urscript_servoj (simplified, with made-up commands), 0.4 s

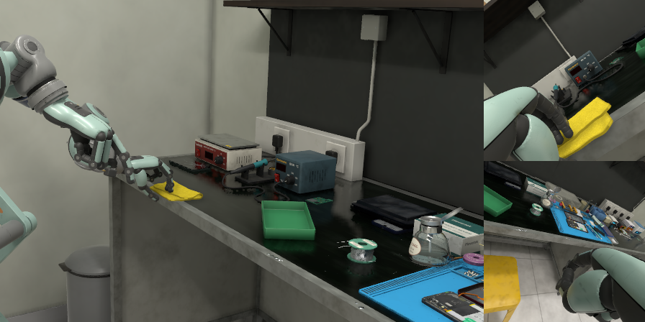R joints 92 57 -80 130 -117 84 -112, 488 -187 192, 1 0 -100, 100 9 1, 0, tips 33 78 94, 29 109 121, 5 40 64, -10 38 59. L joints 24 59 -61 136 -17 -112 100, 427 349 12, 35 35 -87, -61 -62 -49, 26, tips 15 -26 125, 23 -67 126, 6 -67 125, -10 -40 66. Torso joints 318. Camera 911 -1066 460, -18 95 -23, 98 20 4
right: servoj([1.6095, 0.9972, -1.3953, 2.2703, -2.0399, 1.4585, -1.9619])
right: rq_move(255)
right: set_thumb([0.033, 0.078, 0.094])
right: set_index([0.029, 0.109, 0.121])
right: set_middle([0.005, 0.040, 0.064])
right: set_ring([-0.010, 0.038, 0.059])
left: servoj([0.4273, 1.0302, -1.0596, 2.3780, -0.3036, -1.9540, 1.7418])
left: rq_move(186)
left: set_thumb([0.015, -0.026, 0.125])
left: set_index([0.023, -0.067, 0.126])
left: set_middle([0.006, -0.067, 0.125])
left: set_ring([-0.010, -0.040, 0.066])
set_torso([0.318])

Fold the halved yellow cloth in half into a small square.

right: set_index([0.029, 0.109, 0.122])
left: servoj([0.4176, 1.0191, -1.0695, 2.3758, -0.3214, -1.9596, 1.7462])
left: set_thumb([0.015, -0.026, 0.124])
left: set_middle([0.006, -0.067, 0.126])
